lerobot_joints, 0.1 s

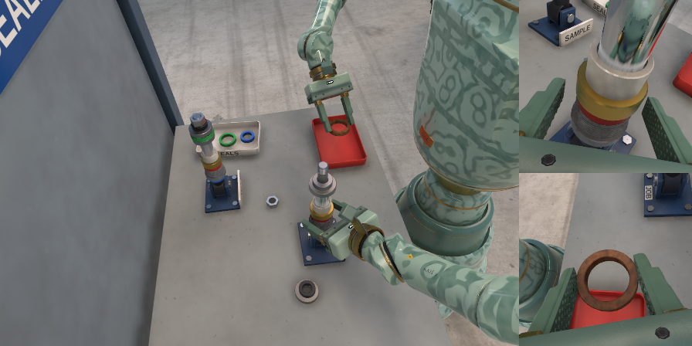R joints 58 62 -78 125 -94 54 -68, 328 -110 928, -12 74 -66, 99 16 0, 54. L joints 89 53 -132 112 78 21 157, 437 123 887, 40 -82 -41, -90 -44 0, 76. Torso joints 341. Base. Camera 564 537 1562, -1 -65 -76, -98 15 -12
{"right_j1.pos": 58.0, "right_j2.pos": 62.1, "right_j3.pos": -77.6, "right_j4.pos": 125.2, "right_j5.pos": -94.4, "right_j6.pos": 54.1, "right_j7.pos": -68.0, "right_grip.pos": 49, "left_j1.pos": 89.0, "left_j2.pos": 53.5, "left_j3.pos": -132.4, "left_j4.pos": 111.7, "left_j5.pos": 77.7, "left_j6.pos": 21.4, "left_j7.pos": 157.2, "left_grip.pos": 69, "t1.pos": 341.4, "forward.pos": 0.0, "left.pos": 0.0, "turn_left.pos": 0.0}

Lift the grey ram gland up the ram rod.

{"right_j1.pos": 50.1, "right_j2.pos": 65.7, "right_j3.pos": -79.7, "right_j4.pos": 122.5, "right_j5.pos": -92.6, "right_j6.pos": 46.4, "right_j7.pos": -74.5, "right_grip.pos": 40, "left_j1.pos": 88.7, "left_j2.pos": 53.5, "left_j3.pos": -131.8, "left_j4.pos": 111.4, "left_j5.pos": 78.2, "left_j6.pos": 20.0, "left_j7.pos": 157.8, "left_grip.pos": 69, "t1.pos": 340.9, "forward.pos": -0.1, "left.pos": 0.0, "turn_left.pos": 0.0}
